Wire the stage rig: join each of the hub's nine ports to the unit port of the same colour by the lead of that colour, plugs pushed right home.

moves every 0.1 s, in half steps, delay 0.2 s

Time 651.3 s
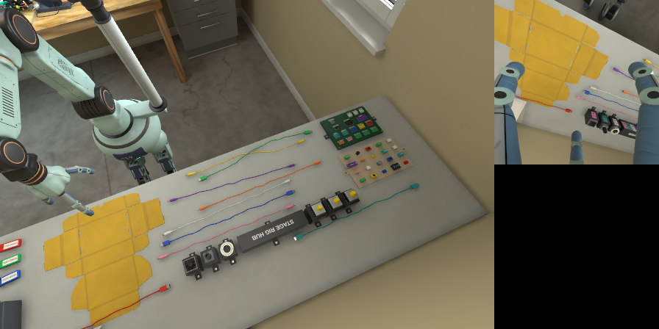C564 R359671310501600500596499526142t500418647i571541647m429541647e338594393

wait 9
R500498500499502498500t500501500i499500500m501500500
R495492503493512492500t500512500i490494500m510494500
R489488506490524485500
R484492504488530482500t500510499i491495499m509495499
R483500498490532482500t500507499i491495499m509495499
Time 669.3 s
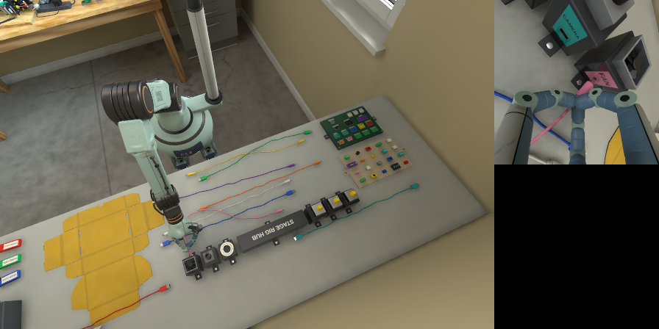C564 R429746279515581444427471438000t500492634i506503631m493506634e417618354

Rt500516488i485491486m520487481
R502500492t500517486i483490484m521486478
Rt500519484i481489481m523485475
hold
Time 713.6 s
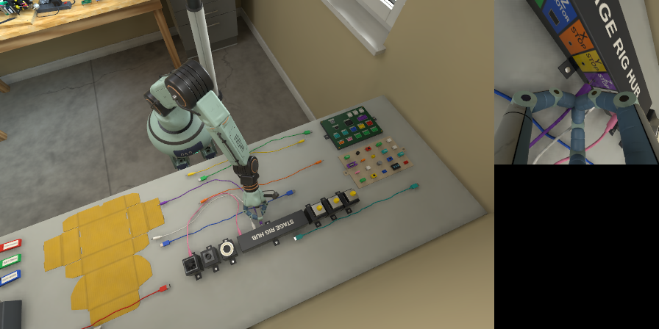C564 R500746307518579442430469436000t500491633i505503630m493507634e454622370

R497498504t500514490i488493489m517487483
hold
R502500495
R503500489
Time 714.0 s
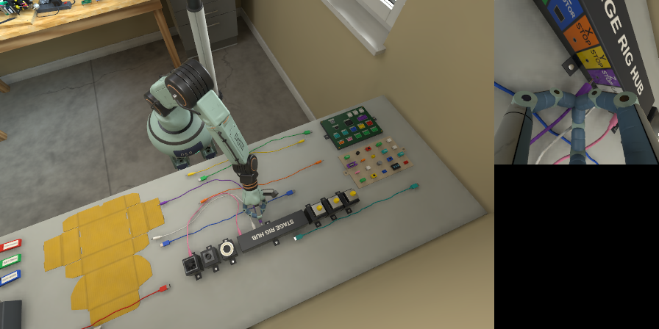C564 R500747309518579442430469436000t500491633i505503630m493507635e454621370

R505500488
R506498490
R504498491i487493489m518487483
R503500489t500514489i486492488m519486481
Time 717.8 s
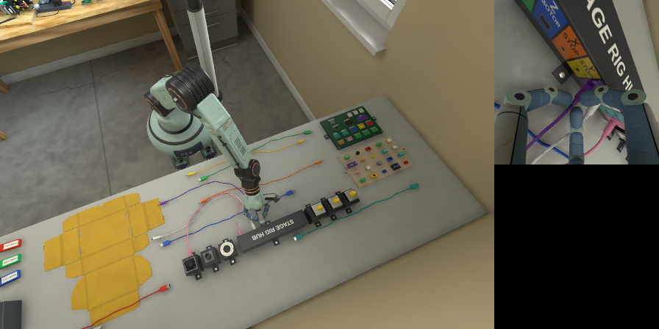C564 R501746304518579442430469436013t500486632i512507632m487507632e454623368

Rm497501502
hold
Ri501501501m498501502
R501490506500496500500t500494500i507505500m492504501
R501472518500492500500i508506500m491505501
R502464524502482499500i506504500
R505470522502472499500i501500500m499501499
R508480518500466500500m503499499
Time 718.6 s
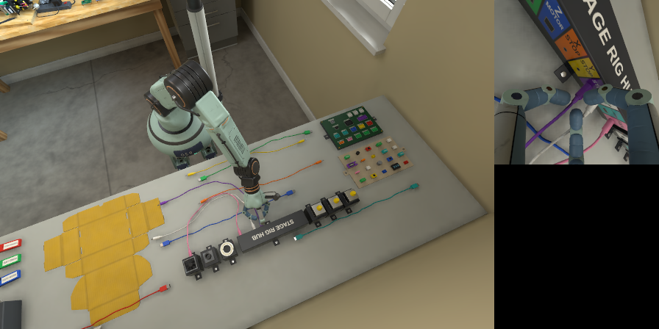C564 R502744306519579442432469434024t500481632i517510633m481510633e453620370

R511486519500464500500
R512490518502464499500i499499500
R511492517502468499500
R511494517502472499500
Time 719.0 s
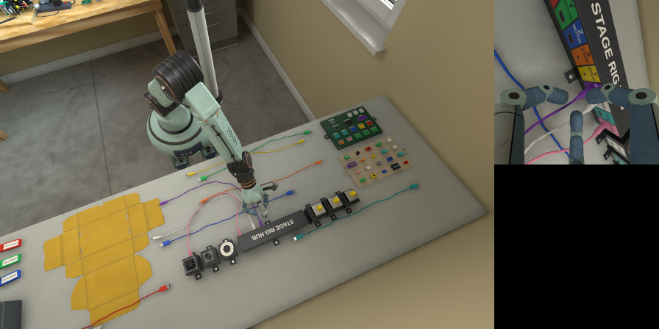C564 R504739311533579449449469420027t500480632i519511632m481511633e447615372

R511494517500474500500
R509494513500474500500
R511496512502476499500
R511498512503478501500
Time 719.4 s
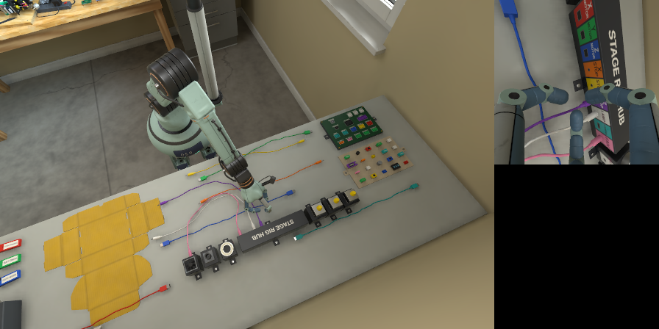C564 R506737315543580457468469410025t500480632i518510632m482511633e445614372

R511498512501478502500
R512498514500476500500
R512500514500474500500
R513502516502472499500
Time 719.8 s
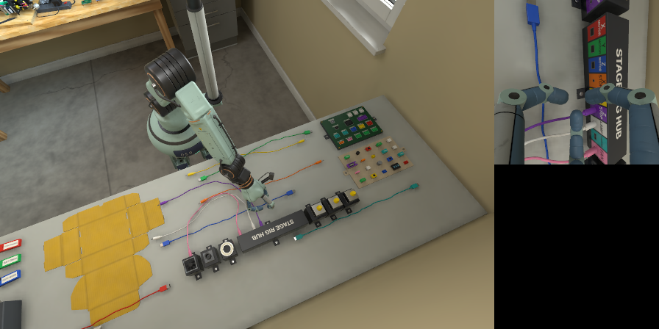C564 R508736317549580466483470406025t500480632i518510632m482511633e443613372

R516502516502468499500
R517502518501466502500
R517502518501464502500
R517504518500462500500
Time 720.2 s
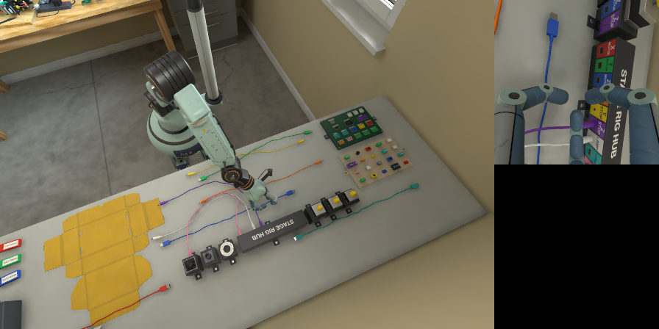C564 R512736321555580477503470405025t500480632i518510632m482511633e443614370

R519506517500462500500
R519508517503462501500
R519510517503462501500
R519510514500462500500
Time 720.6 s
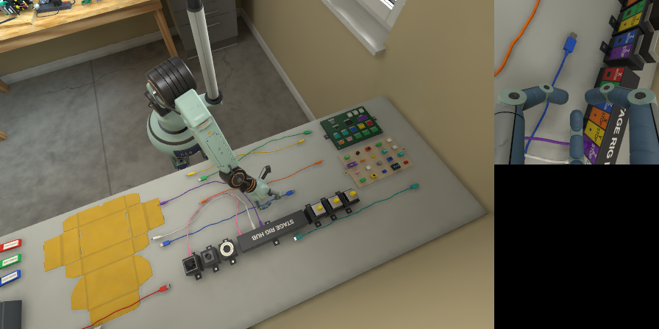C564 R516737325559580492529470409025t500480632i518510632m482511633e444617367

R520510512500462500500
R519514510500464500500
R518518508500464500500
R515514506500472500500
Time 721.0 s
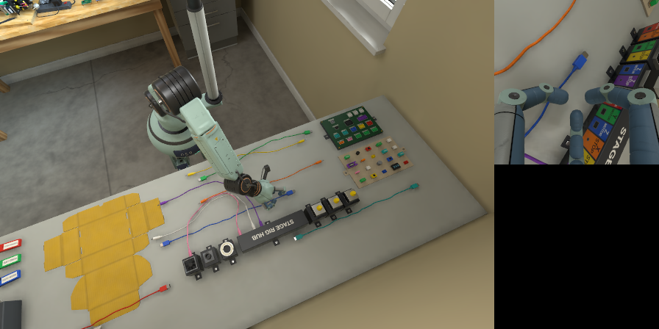C564 R520739329558581510554471421025t500480632i518510632m482511633e447621364

R505506502500486500500
hold
hold
hold
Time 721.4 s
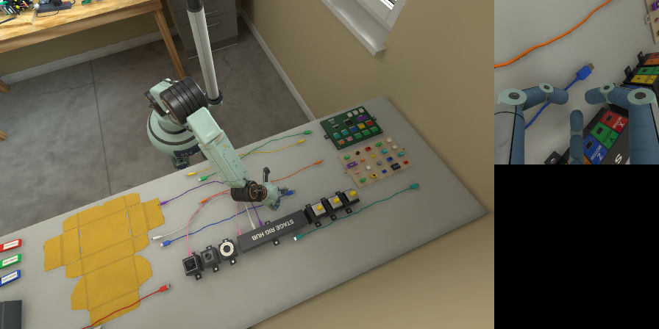C564 R523742330555581521569471433025t500480632i518510632m482511633e450626360

R521514509
R541530516
R542538518
R533536514
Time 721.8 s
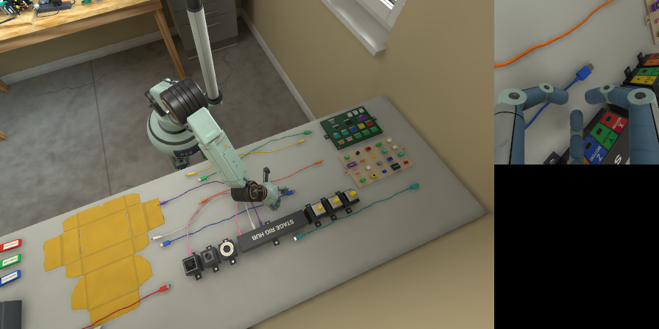C564 R524743331555581521568471433025t500480632i518510632m482511633e451627360

R522534511
R514528504
R508516502
hold
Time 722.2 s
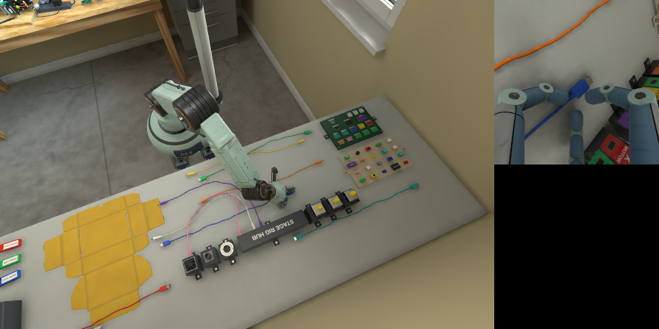C564 R532751334555581521569471433025t500480632i518510632m482511633e457634359

hold
hold
R497506504t500504500i496498500m504497500
R496508505
Ri496498500
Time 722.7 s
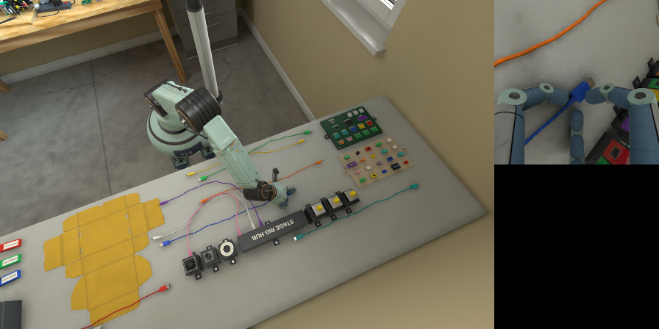C564 R533753334555581521568471433025t500480632i518510632m482511632e458635359

R500508500t500503501i496498500m503497500
Rt500503501i496498500m503497500
Rt500504500i496497500m503497500
Rt500504500i496497500m503497500
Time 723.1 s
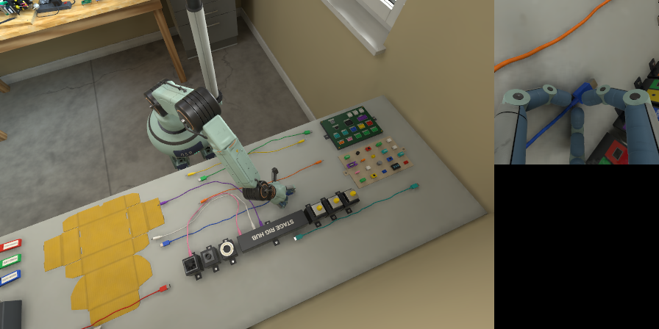C564 R532753335555581521568471433015t500484632i513508633m487509632e458635359

Rt500504500i499500500m503497500
Rt500504500m503497500
Rt500499500m504497500
R500504500t500503498i495497497m504497497
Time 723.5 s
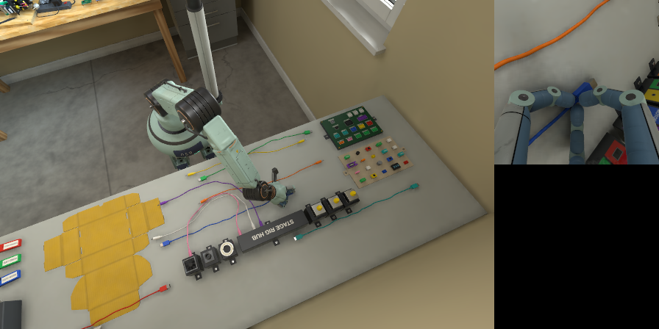C564 R532753335555581521568471433007t500489632i511506632m491506632e458635359

R501486502495506498500i494497497
R505464504489514497500t500504498m504497496
R514444508483516493500t500504498i496498498m505496496
R527436512479516491500t500505497i497498498m505495495
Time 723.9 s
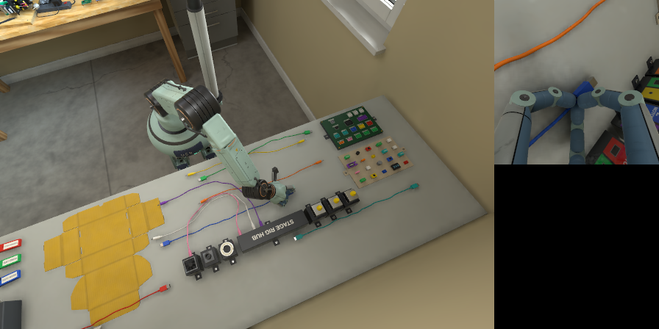C564 R532751335556581517566468432003t500490632i508504630m492506633e458634360

R549438519476516493500i496498498m506495495
R570442523475518496500t500506496i496498498m507494494
R579444527476518497500i495497497m508494493
R578444526477516496500t500507496m509493493
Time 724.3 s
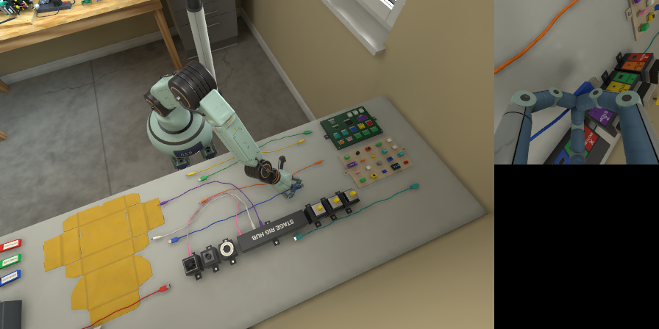C564 R541738337561579496555454431001t500491632i506503630m492506633e456623370

R563452523483514498500t500508495i494497496m510493492
R551460518488512500500i493496495m510492491
R545462512490510499500t500509494i492496495m511492491
R551458513493512499500i492495494m512491490
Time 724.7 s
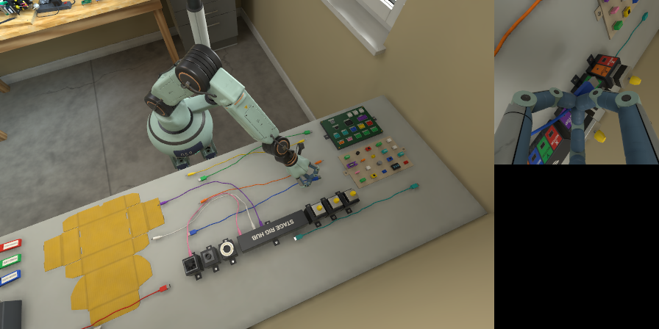C564 R555727343561576478547443432001t500491633i506503630m493506633e460619381

R563446520496516500500t500510493i491495493m513491489
R573436524499518503500
R573430524504518503500t500511492i490494492m514490487
R568426520507518501500
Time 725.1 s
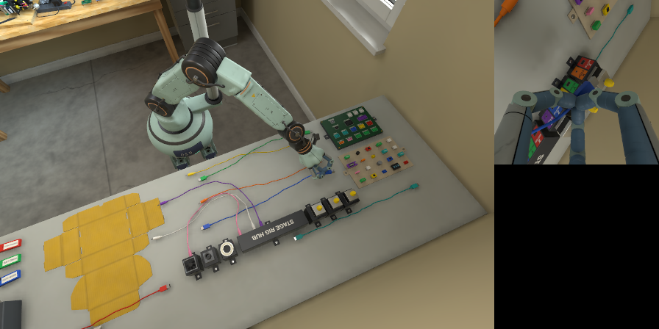C564 R569715347557576467539441429001t500491633i506503630m493506633e465619389

R562422518513518499500t500512491i488493491m515489486
R557420517520514498500
R551416513526510497500t500513491i488493490m516489485
R544416510527506495500
